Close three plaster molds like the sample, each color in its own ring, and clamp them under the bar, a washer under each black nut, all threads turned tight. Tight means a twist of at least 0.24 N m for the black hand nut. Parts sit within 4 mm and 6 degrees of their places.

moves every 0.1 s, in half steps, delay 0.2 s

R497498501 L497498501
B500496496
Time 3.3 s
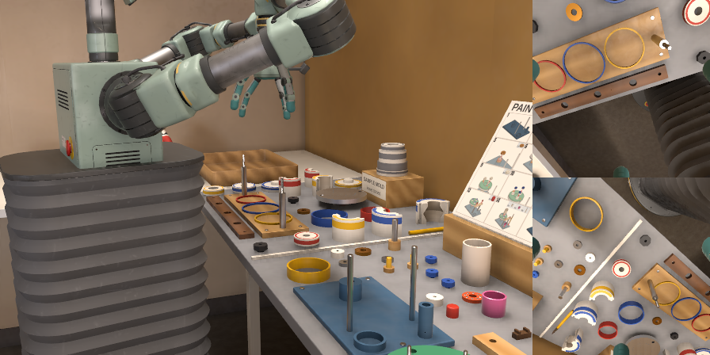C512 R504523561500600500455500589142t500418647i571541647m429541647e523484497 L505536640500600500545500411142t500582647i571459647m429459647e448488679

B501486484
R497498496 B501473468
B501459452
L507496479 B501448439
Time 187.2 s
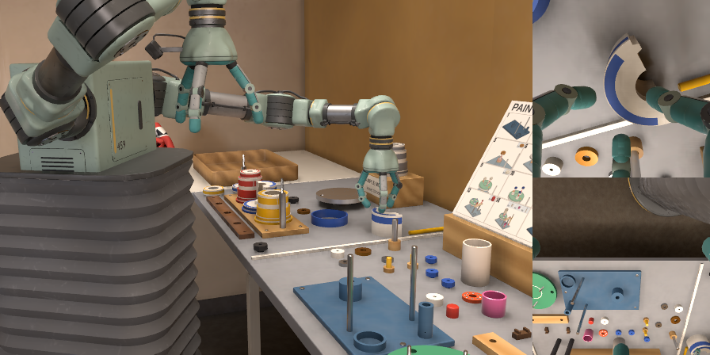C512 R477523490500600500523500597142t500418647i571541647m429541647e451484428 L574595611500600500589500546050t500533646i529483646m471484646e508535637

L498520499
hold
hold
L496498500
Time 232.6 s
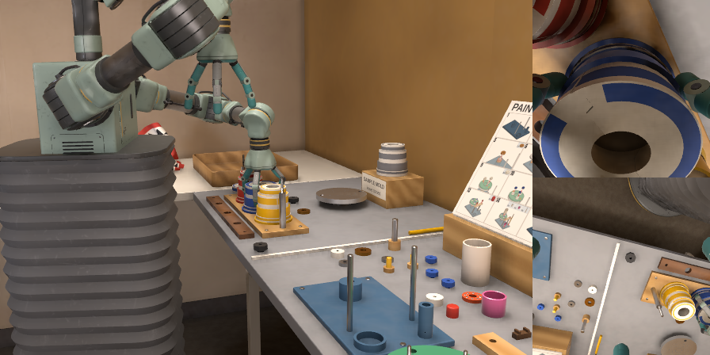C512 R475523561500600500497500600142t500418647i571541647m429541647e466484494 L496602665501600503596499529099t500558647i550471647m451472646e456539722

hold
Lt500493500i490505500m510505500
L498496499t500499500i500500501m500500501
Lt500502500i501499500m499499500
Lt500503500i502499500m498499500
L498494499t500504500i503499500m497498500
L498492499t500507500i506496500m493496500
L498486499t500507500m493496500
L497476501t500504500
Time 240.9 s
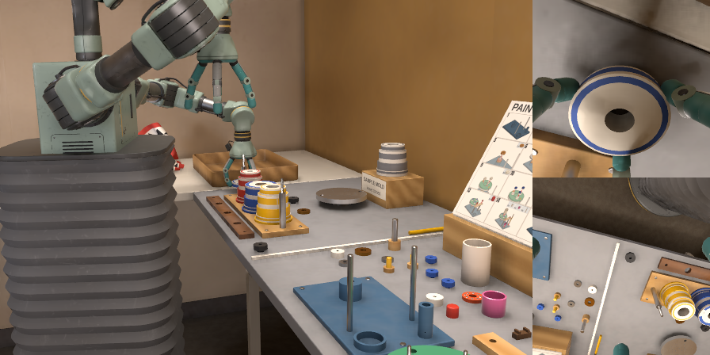C512 R475523561500600500497500600142t500418647i571541647m429541647e466484494 L480605739500600500540500592077t500546646i542476647m460477646e412527745

L500344482500506500500
L503346468499512502500i482510496m518508496
L507356454499516502500
L511378436499522502500
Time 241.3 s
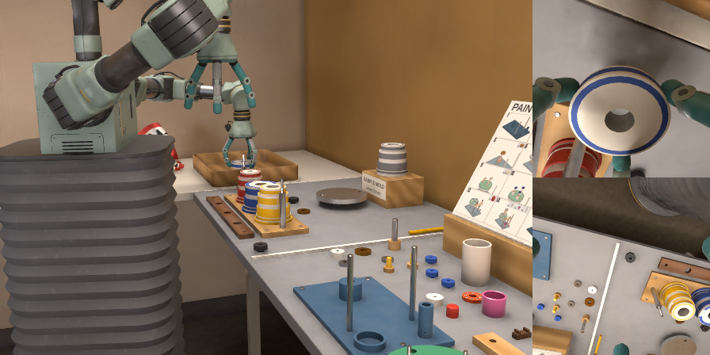C512 R475523561500600500497500600142t500418647i571541647m429541647e466484494 L481586738501600500540500591077t500546646i542476647m460477646e410523746

L515402422500528500500
Re500500500 L518432406500534500500e558486488
L520460390500540500500
L524488374502546501500
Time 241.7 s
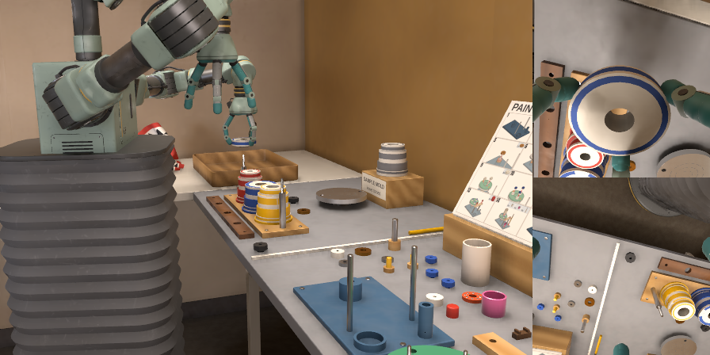C512 R475523561500600500497500600142t500418647i571541647m429541647e466484494 L482567730500600500549500587077t500546646i542477647m460477646e414520745

L526514362500552500500
L529534352500556500500
L530550346500558500500
L532556342500558500500
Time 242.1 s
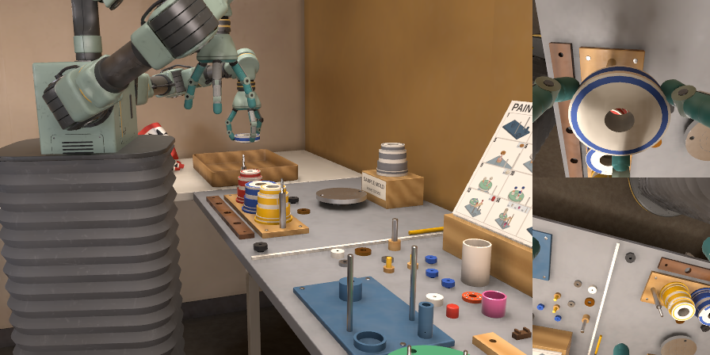C512 R475523561500600500497500600142t500418647i571541647m429541647e466483494 L486563714500600500567500574077t500546646i542477647m460477646e424519743

L530560342500558500500
L528556350497554501500
L525554359498550499500
L521544380498544499500
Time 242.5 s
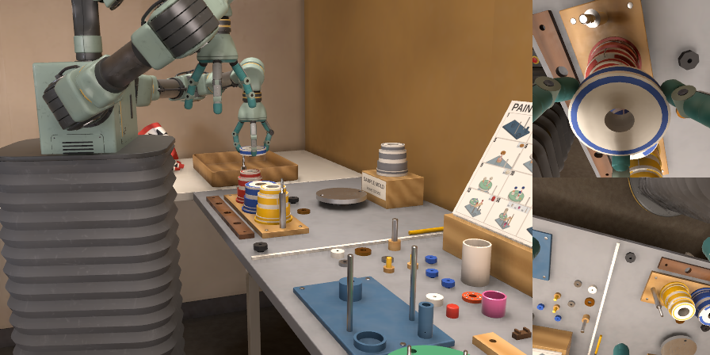C512 R475523561500600500497500600142t500418647i571541647m429541647e466483494 L491571691500600501586500551077t500546646i542477647m460477646e439524737

L517536400498536499500
L512526427498528499500
L509518448498520499500
L505510469
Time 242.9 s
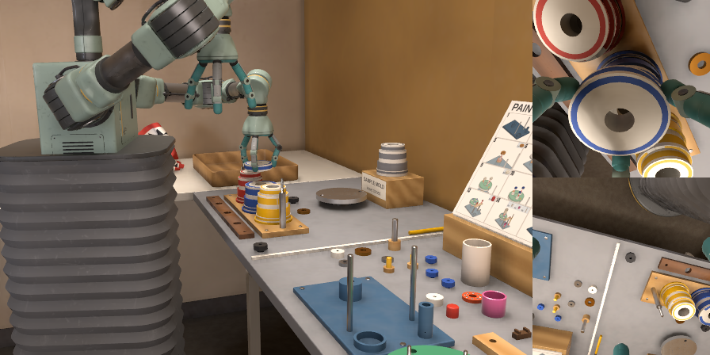C512 R475523561500600500497500600142t500418647i571541647m429541647e466483494 L495579672500600500596500529077t500546646i542477647m460477646e452529727

hold
hold
Li480509496
hold
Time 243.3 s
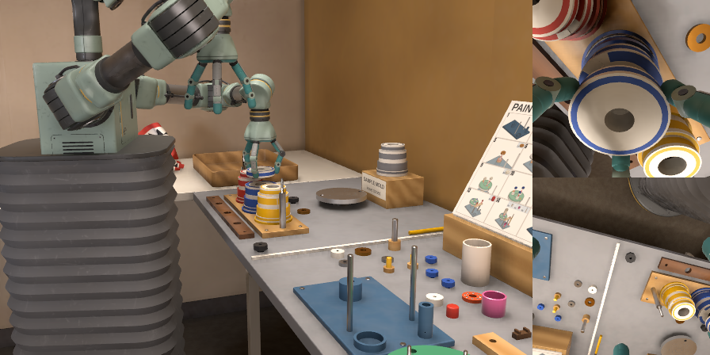C512 R475523561500600500497500600142t500418647i571541647m429541647e466483494 L496581665500600500598500521077t500546646i542477647m460477646e457530724

hold
L497506501502500496500
L496516503502500492500
L495522502504500488500
L495522502503500486500
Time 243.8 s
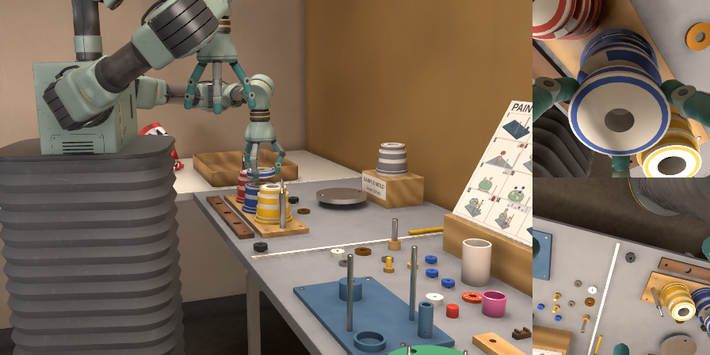C512 R475523561500600500497500600142t500418647i571541647m429541647e466483494 L496582665500600500598500521077t500546646i542476647m460477646e457530723

L496518500503500486500
L494516499
L494510499502500492500
L492506498501500498500
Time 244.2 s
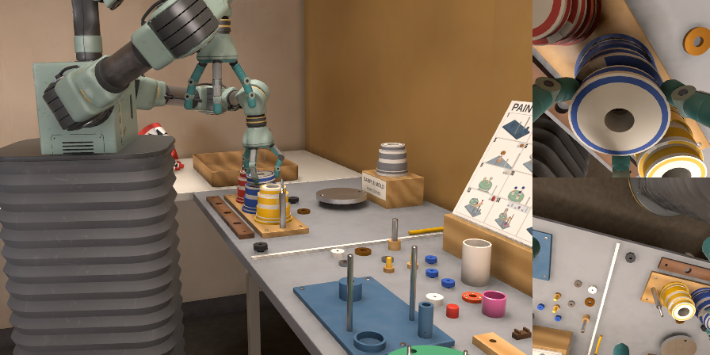C512 R475523561500600500497500600142t500418647i571541647m429541647e466483494 L496586666507600501598493521077t500546646i542476647m460477646e455533724

L496502498500500504500
L498502499498500512500
L503502499496500516500
L504502500496500516500
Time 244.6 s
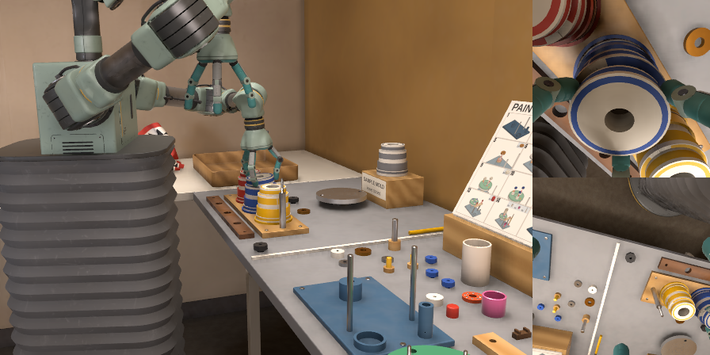C512 R475523561500600500497500600142t500418647i571541647m429541647e466483494 L495587666508600502598492521077t500546646i542476647m460477646e455534725

L503504499496500512500
hold
L498502499
hold
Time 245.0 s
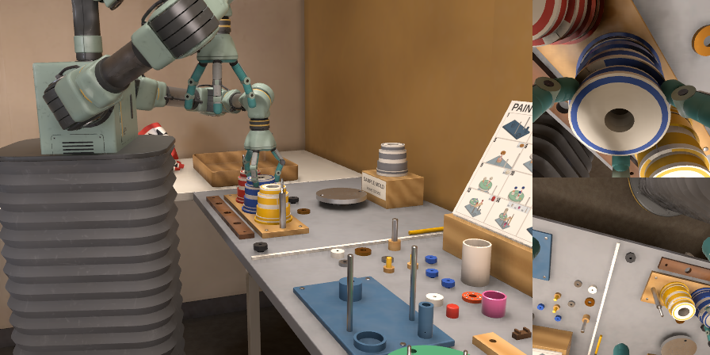C512 R475523561500600500497500600142t500418647i571541647m429541647e466483494 L496588666500600500598500521077t500546646i542476647m460477646e456534724

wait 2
Lt500491499i486507498m513507498
L498498499500500500500t500497500i495502500m504502500
Lt500501500i501500500m499500500
L497496501t500502500i502499500m499499500
Lt500503500i503499500m498498500
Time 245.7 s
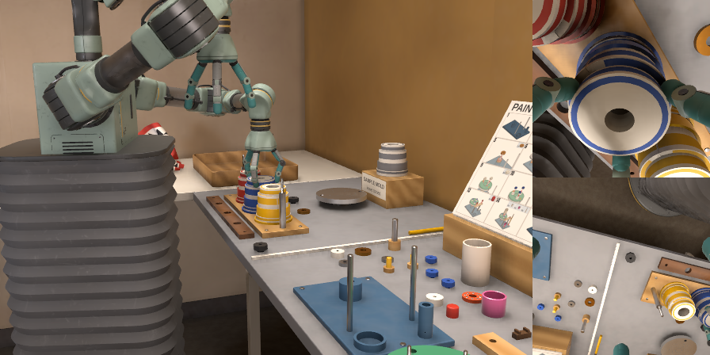C512 R475523561500600500497500600142t500418647i571541647m429541647e466483494 L496588666499600500598501521078t500546647i542476647m459477646e456534723

L497492501t500504500i503498500m497498500
L498490499t500509500i507496500m492495500
L498486499i504497500m494496500
L498476499t500505500
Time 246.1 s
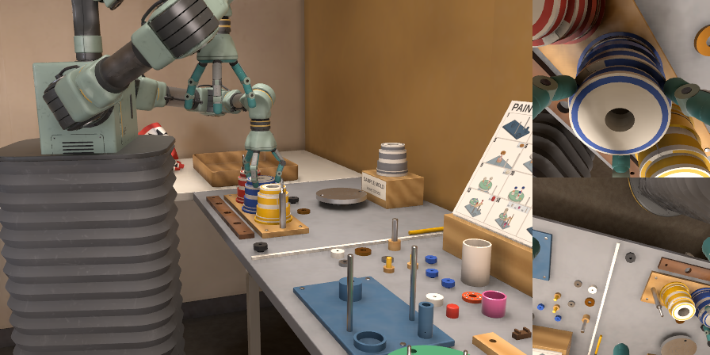C512 R475523561500600500497500600142t500418647i571541647m429541647e466483494 L496588666499600500598501521085t500550647i545475647m457475647e456534723

L498464499
L498454499m499500500
L498450499501500498500
L498456499
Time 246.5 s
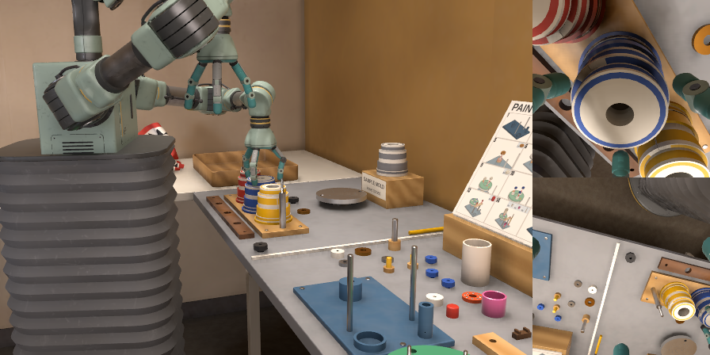C512 R475523561500600500497500600142t500418647i571541647m429541647e466483494 L496586666499600499598501521097t500557647i549472647m451471647e456533723

L498466499
L498478499
hold
hold
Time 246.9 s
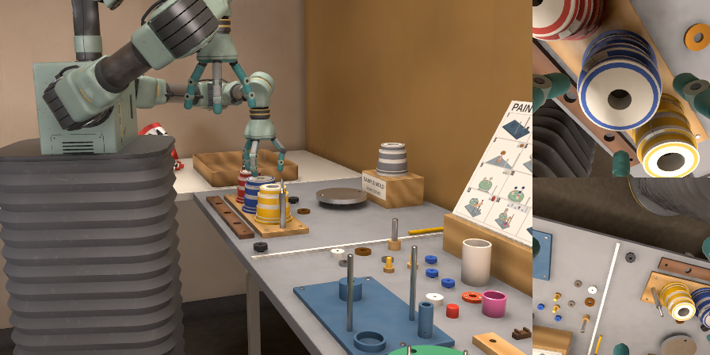C512 R475523561500600500497500600142t500418647i571541647m429541647e466483494 L496579666500600500598500521097t500557647i549472647m451472647e457529724

hold
hold
L494496499500514500500t500491500i493504500m507504500
L488494496500530500500t500488500i490506500m510506500
L482492495500554500500i490506500m510506500
